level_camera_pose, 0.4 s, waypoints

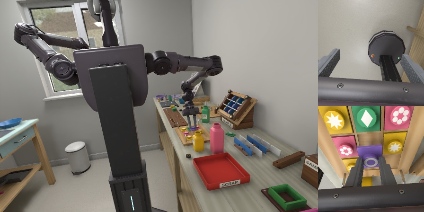R 188 480 1019, 6 92 -38, 99 0 15, 27. L -523 146 1133, 0 100 0, 99 0 14, 110. Base. Camera 552, -3 30 95, 99 10 0
R547620505506592462599500515027 L369537533500600500599500514110 B500500500

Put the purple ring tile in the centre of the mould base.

R547621505506592462599500515023
